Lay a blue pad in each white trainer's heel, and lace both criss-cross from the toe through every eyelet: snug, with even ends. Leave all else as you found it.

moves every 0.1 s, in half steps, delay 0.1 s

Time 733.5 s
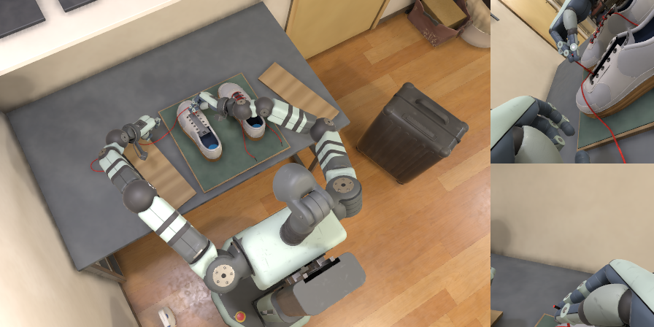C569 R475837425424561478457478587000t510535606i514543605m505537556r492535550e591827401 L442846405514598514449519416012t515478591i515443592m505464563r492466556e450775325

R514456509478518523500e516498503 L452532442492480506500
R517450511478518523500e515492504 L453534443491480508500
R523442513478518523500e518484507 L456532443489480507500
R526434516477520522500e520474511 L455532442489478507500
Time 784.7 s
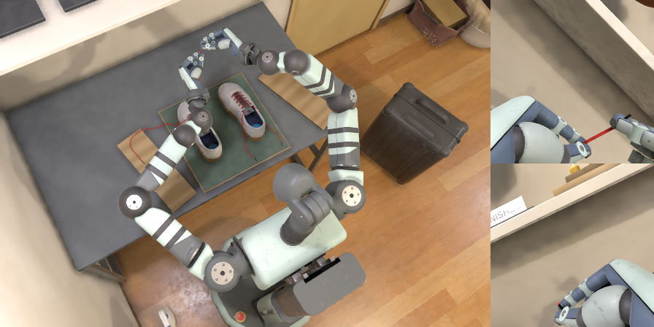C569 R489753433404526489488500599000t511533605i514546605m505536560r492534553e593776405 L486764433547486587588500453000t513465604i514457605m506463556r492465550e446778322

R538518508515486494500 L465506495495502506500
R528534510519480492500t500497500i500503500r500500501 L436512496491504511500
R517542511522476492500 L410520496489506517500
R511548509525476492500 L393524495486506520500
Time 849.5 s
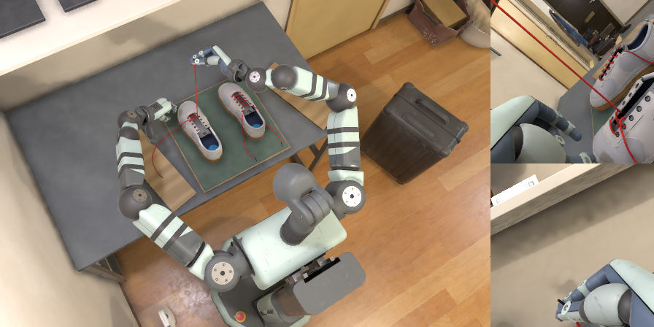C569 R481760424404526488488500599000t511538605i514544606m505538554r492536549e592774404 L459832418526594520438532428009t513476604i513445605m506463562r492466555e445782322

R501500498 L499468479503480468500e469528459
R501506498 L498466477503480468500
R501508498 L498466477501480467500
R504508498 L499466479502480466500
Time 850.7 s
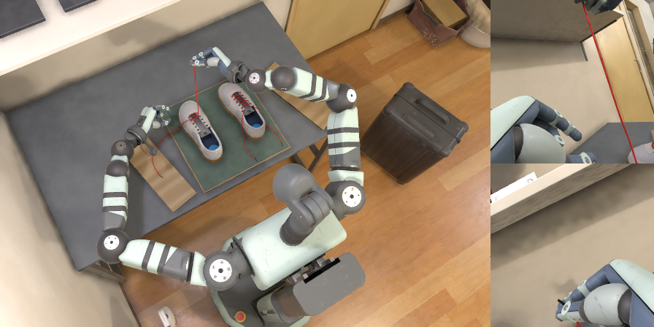C569 R481762424404526488488500599000t511538605i514544606m505538554r492536549e593775405 L459811407567560543504555417009t513476604i513445605m506463562r492466555e431794294

L508466491501480467500
L511466493501480467500
L512466495503480468500
L514464496503480468500
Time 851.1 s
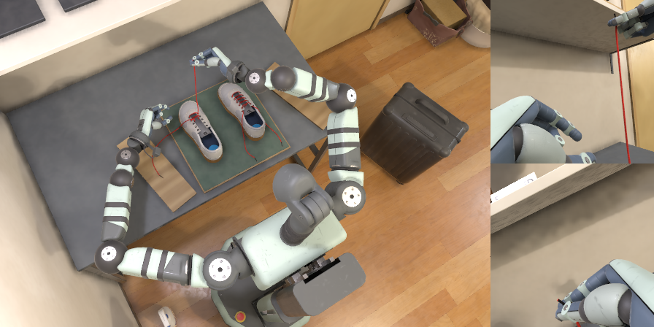C569 R481762424404526488488500599000t511538605i514544606m505538554r492536549e593775405 L460804405573543554529552419009t513476604i513445605m506463562r492466555e430796288

L514464499501480467500
L517462501501480467500e501512498
L519464505503480468500
L522464508503480468500
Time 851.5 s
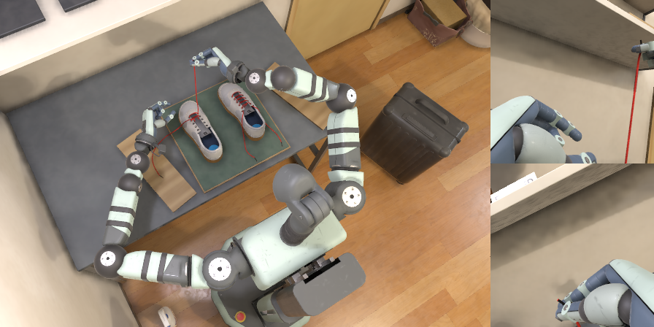C569 R481762424404526488488500599000t511538605i514544606m505538554r492536549e593775405 L462797405573528563548544424009t513476604i513445605m506463562r492466555e430798286

L524462512503478468500
L525460513503478468500
L527462514503480468500
L527462514501480467500
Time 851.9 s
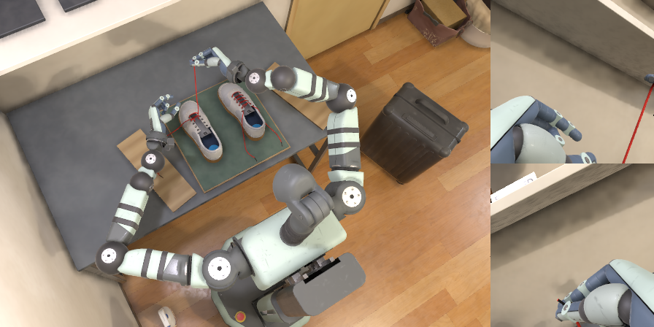C569 R481762424404526488488500599000t511538605i514544606m505538554r492536549e593775405 L466788408566508575570529435009t513476604i513445605m506463562r492466555e430798289

L526462516501480467500
L526460516503480468500
L529462519503480471500
L529464521502482473500
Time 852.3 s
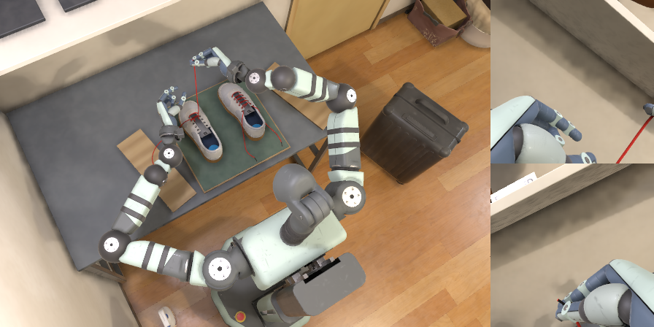C569 R481762424404526488488500599000t511538605i514544606m505538554r492536549e593775405 L471780412555493583583511446009t513476604i513445605m506463562r492466555e432796297

L525474526501488483500
L518486525
L510494516
L505498504500500500500
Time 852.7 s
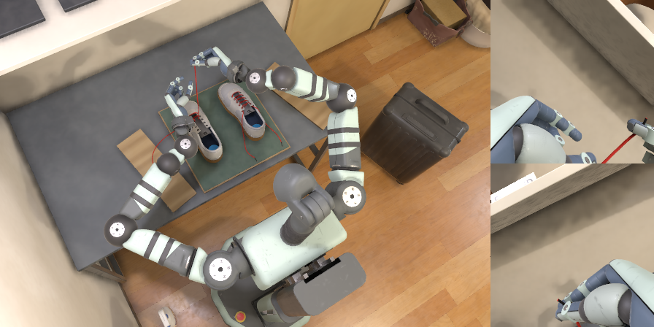C569 R481762424404525488488500599000t511538605i514544606m505538554r492536549e593775405 L476775417547486587588500453009t513476604i513445605m506463562r492466555e435794307

hold
hold
L501498498
hold
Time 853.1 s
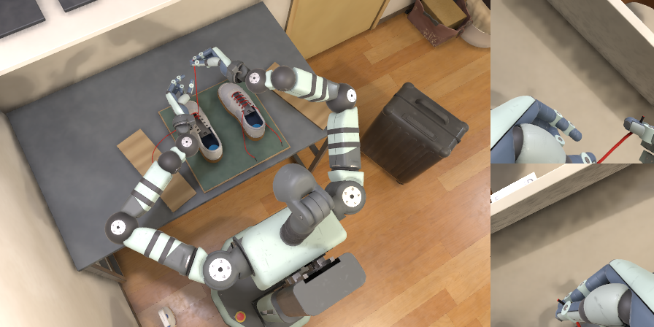C569 R481762424404526488488500599000t511538605i514544606m505538554r492536549e593775405 L476774418547486587588500453009t513476604i513445605m506463562r492466555e435794308

L506496502
L512492505e506508515
L521488512e511504525
L531486523
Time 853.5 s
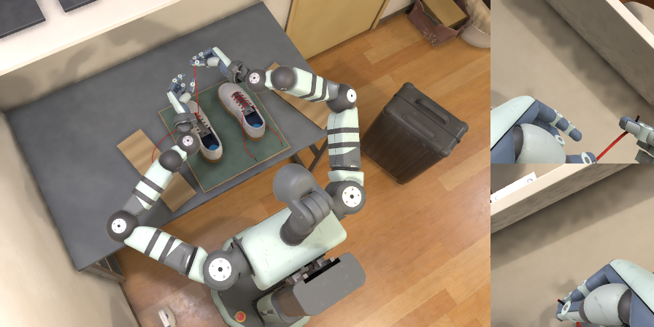C569 R481762424404526488488500599000t511538605i514544606m505538554r492536549e593775405 L478774419547486587588500453009t513476604i513445605m506463562r492466555e436794309

L530484527
L524490525
L513494516
hold
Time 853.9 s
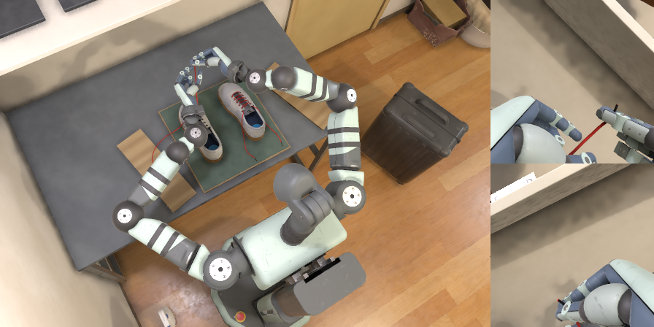C569 R481762424404525488488500599000t511538605i514544606m505538554r492536549e593775405 L483772424547486587588500453009t513476604i513445605m506463562r492466555e439793316

hold
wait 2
L501498498
hold
hold
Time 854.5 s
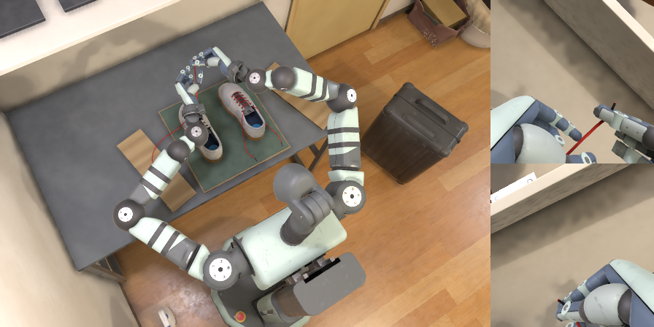C569 R481762424404525488488500599000t511538605i514544606m505538554r492536549e593775405 L483771425547486587588500453009t513476604i513445605m506463562r492466555e440792317

Lt500498500
Lt500495500i500504500
hold
Lt500495500
Lt499496500i500504500
Lt499496500i500504500
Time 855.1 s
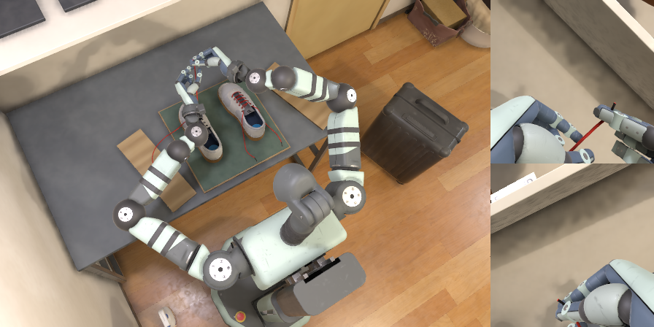C569 R481762424404526488488500599000t511538605i514544606m505538554r492536549e593775405 L483771425547486587588500453002t513471604i513449605m506463562r492466555e440792317

Lt500496500i501504500
Lt500495500i500504500
Lt500495500i500504500
Lt500497500i500504500
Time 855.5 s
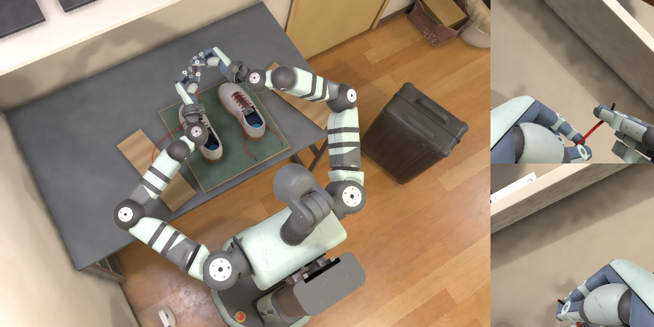C569 R481762424404526488488500599000t511538605i514544606m505538554r492536549e593775405 L483771425547486587588500453000t513466605i514453605m506463562r492466555e440792317

Lt500495500i501505499
Lt500494499i501506498
Li501506498
Li500502500
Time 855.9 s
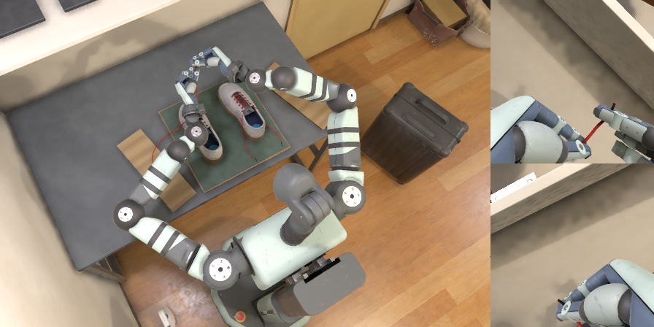C569 R481762424404526488488500599000t511538605i514544606m505538554r492536549e593775405 L483771425547486587588500453000t512464606i514455606m506463562r492466555e440792317

Lt501490497i501506498m500501499r500500499
Lt501489497i501507498m500500497r500500497
Li501508497
Lm500500497
L500498497m500500497r500500498
Lr500500498
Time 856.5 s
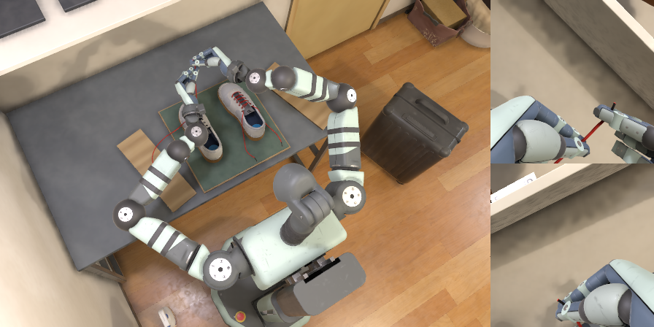C569 R481762424404526488488500599000t511538605i514544606m505538554r492536549e593775405 L483771425547486587588500453000t512462605i514454606m506462560r492466553e440792317

Lm500500497r500500498
Lr500499498
hold
R504498498t502509497i501492497m500499501 Lm500501498
R511496499t502500499i500499499m500498503r500499503
R521492499t501490500i499507500m500497505r500499505
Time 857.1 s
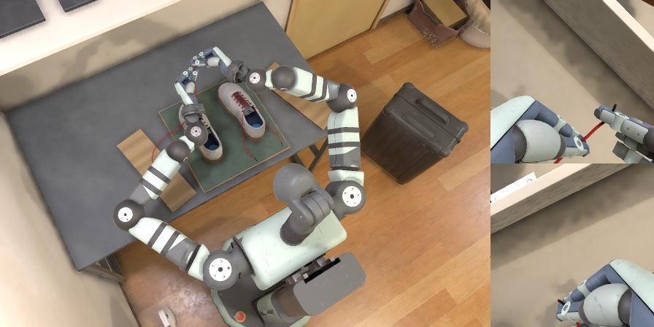C569 R481762424404526488488500599000t511537605i514544606m505537555r492536549e593775405 L483771425547486587588500453000t512462605i514454606m505462557r492465550e440792317

R530490501t502487500i499510500m500500504
R537498505504496498500t501488499m500500502r500499504 L494500498499500502500
R544512510512488495500m500500502r500499503 L481504498496502505500
R541528516519480492500t500497500m500500502 L454512499494504511500
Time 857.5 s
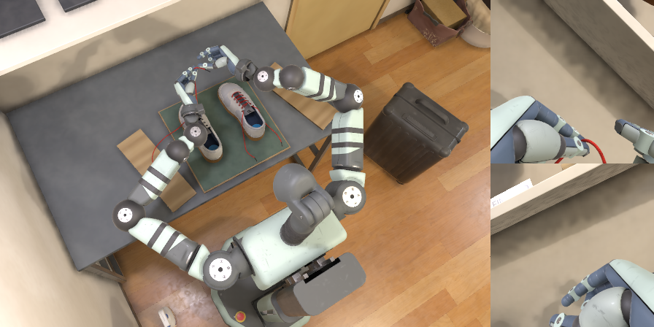C569 R488762425405527487486498599006t512526605i513553606m505536559r492534554e598775405 L482772425547487587588500453000t512462605i514454606m505462556r492465550e439792317

R531538515523476491500e545542506 L426522501489506517500
R521544515526476490500m500500502e535544505 L406528500484506523500
R518544515526474490500m500500502 L395532499482508524500
R520542514526474490500 L395532499481508526500
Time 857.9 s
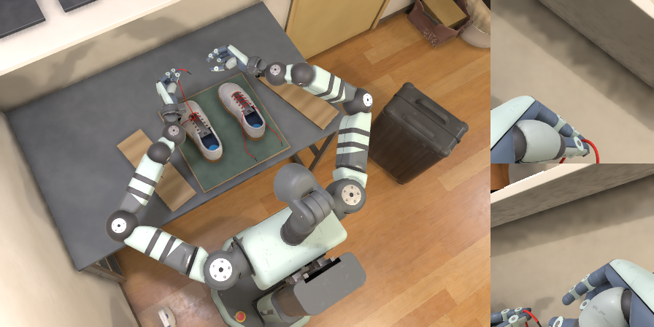C569 R494770428410536477470483594009t512524605i513554606m505536562r492534556e607783406 L467777425551501586586508449000t512462605i514454606m505463556r492465550e436792309

R521544515526474490500 L399534500480508527500
R521544515526474490500 L418536499480510527500
R520544517526474490500 L437544497479510529500
R518544515526474490500 L457546493477510531500e500498500
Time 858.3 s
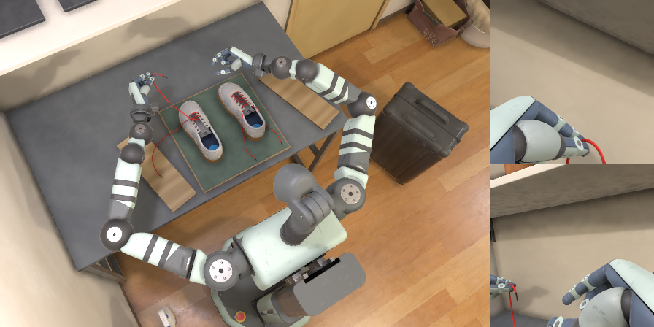C569 R498779431418548469451469581009t512524605i513554606m505536563r492534556e613788405 L447785426554523581580517442000t512462605i513454606m505463556r492465550e433790303

R517542511526476490500 L475546492479510529500
R515544510526476490500 L486550491479510529500
R511544509526474490500 L494550492477510531500
R506544508525474489500 L499550492477510531500
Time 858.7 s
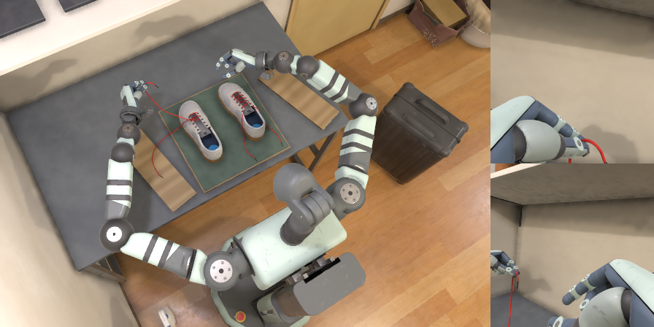C569 R501788434426558465437460567009t512524605i513554606m505536563r492534556e614789405 L442795425553543573572523435000t512462605i514454606m505463556r492465550e433789302

R505544507525476489500 L499550492477510531500
R502544504526476490500 L499550492479510529500
R499546502526474490500 L500550490480510530500
R496546499526474490500e466498506 L503550490479510532500
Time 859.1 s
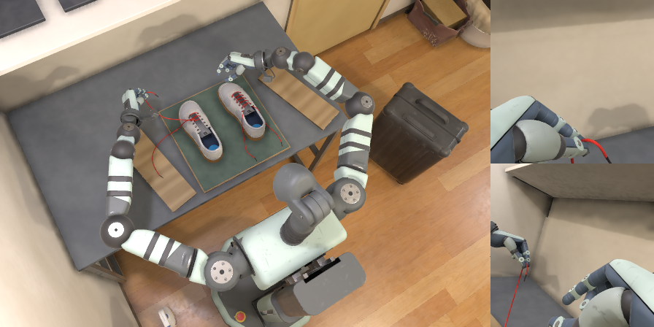C569 R503799436439571465422455544009t512524605i513554606m505536563r492534556e611789406 L441808423544567560560527425000t512462605i514454606m505463556r492465550e434786304

R493548499526476490500e462498505 L505552491477510531500
R490548497526476490500e458496504 L512550492477510531500
R487548494526474490500 L523550491477510531500
R485546493526474490500 L536548488479510529500
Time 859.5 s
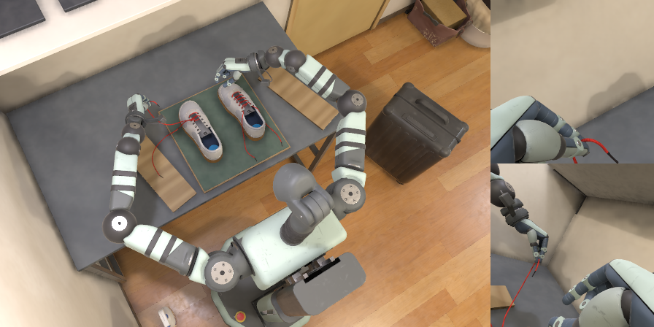C569 R501809436449580468414454523009t512524605i513554606m505536563r492534556e605788407 L441818421533582547550528418000t512462605i514454606m505463556r492465550e436783307

R484548492526476490500 L550544487480510527500
R481548492526476490500 L558536486484508526500
R479548491526476490500 L566532487484506523500
R479548491525476489500 L570530488486506520500
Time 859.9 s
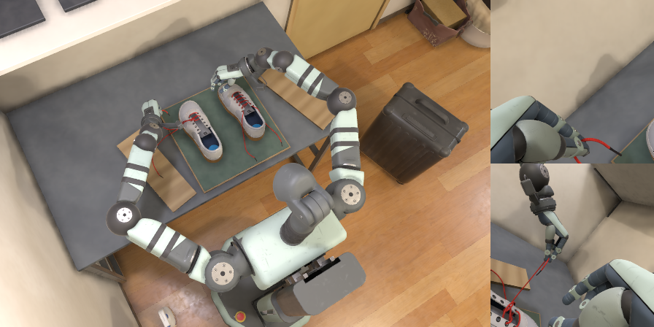C569 R498819435460588476409459499009t512524605i513554606m505536563r492534556e596786407 L450828419518592534539525411000t512462605i514454606m505463556r492465550e439780311

R482548490525476489500 L570526488488506518500e524494540
R486538491522480492500 L563524487489506517500
R489526494515486494500 L550518490491504514500
R495514496508492496500 L532510493494504508500
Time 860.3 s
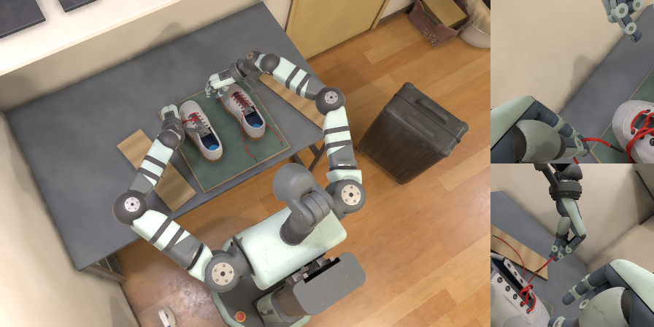C569 R494830434470595486409468476009t512524605i513554606m505536563r492534556e587784406 L464835416504597523532521407000t512462605i514454606m505463556r492465550e443778318

R498506496
L503500497499500502500
hold
hold
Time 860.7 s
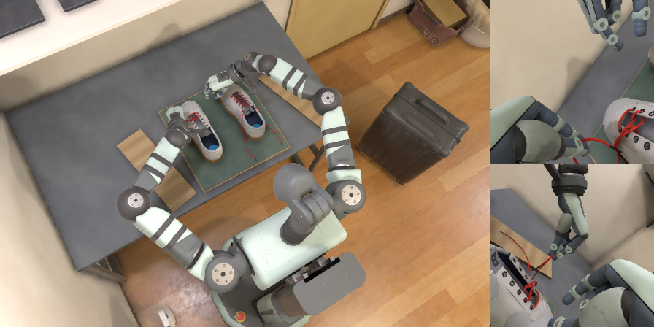C569 R493832434472595488409470473009t512524605i513554606m505536563r492534556e584784406 L467836415502598521530520407000t512462605i514454606m505463556r492465550e445777321

hold
hold
R499498494
hold
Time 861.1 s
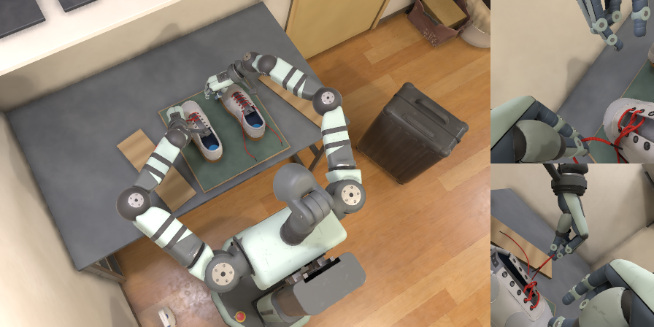C569 R493832434472595488409469473009t512524605i513554606m505536563r492534556e584784406 L467836415502598521530520407000t512462605i514454606m505463556r492465550e445777321

hold
hold
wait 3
L503498497503496497500
L504496495504492493500
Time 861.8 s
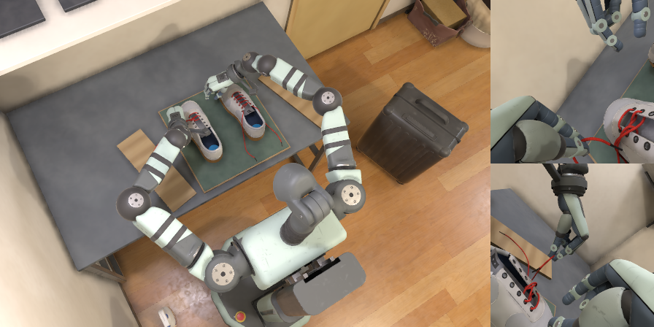C569 R493832434472595488409469473009t512524605i513554606m505536563r492534556e584784406 L467836415502598521530520407000t512462605i514454606m505463556r492465550e445777321

L506496492506484487500
L508494491510478482500
L506494489512474479500
L507494488513472477500
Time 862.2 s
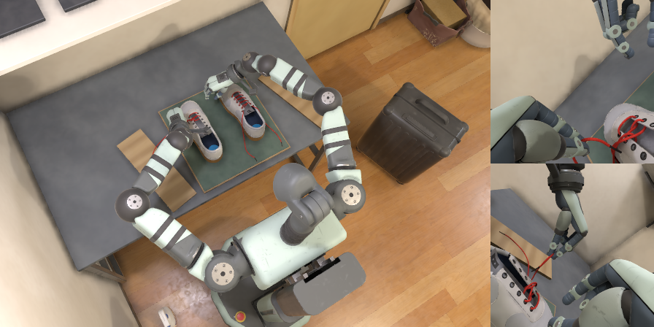C569 R493832434472595488409469473009t512524605i513554606m505536563r492534556e584784406 L469836414509596527544520412000t512462605i514454606m505463556r492465550e444778320

L509496489512474479500
L508498491510478482500
L505506494506486487500
L504510495504492493500
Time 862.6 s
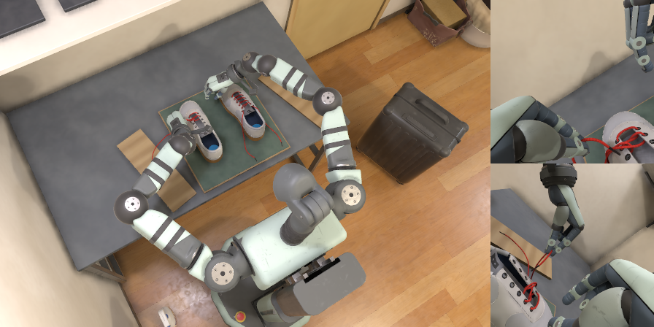C569 R493832434472595488409469473009t512524605i513554606m505536563r492534556e584784406 L470835413517592536561519423000t512462605i514454606m505463556r492465550e443779319

L503508497
hold
hold
hold
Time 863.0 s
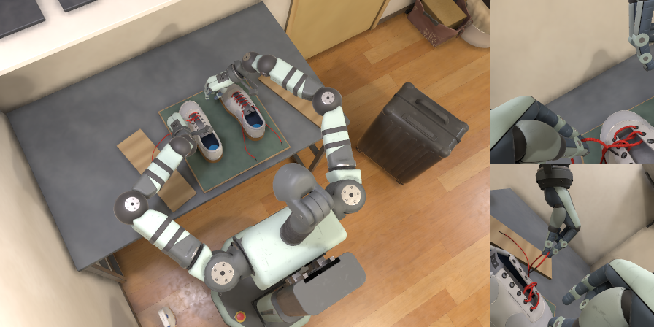C569 R493832434472595488409469473009t512524605i513554606m505536563r492534556e584784406 L470837413519591537563518425000t512462605i514454606m505463556r492465550e443780319

hold
hold
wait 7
L503502500
L506504499
